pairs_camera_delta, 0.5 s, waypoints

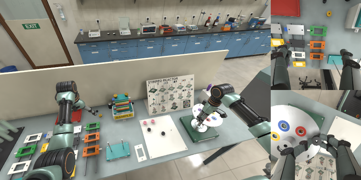R 420 179 699, 0 74 68, -82 38 -42, 17, tips 0 -17 144, 12 18 146, -12 16 145. L -332 164 699, 0 74 68, 98 -15 16, 126, tips 0 75 145, 12 -74 147, -12 -74 147. Base. Head -12 42. Camera 795, 0 -74 -67

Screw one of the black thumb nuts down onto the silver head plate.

R: position x=+0 y=+1 z=-2 rotation rx=-0.2 ry=+49.3 rz=+45.0 grip=-15 thumb thumb_x=+0 thumb_y=+7 thumb_z=-3 index index_x=+0 index_y=-8 index_z=-3 middle middle_x=+0 middle_y=-5 middle_z=-2 | L: position x=-1 y=+0 z=+0 rotation rx=+0.0 ry=+0.0 rz=+0.0 | base forward=+0 left=+0 turn_left=+0.0
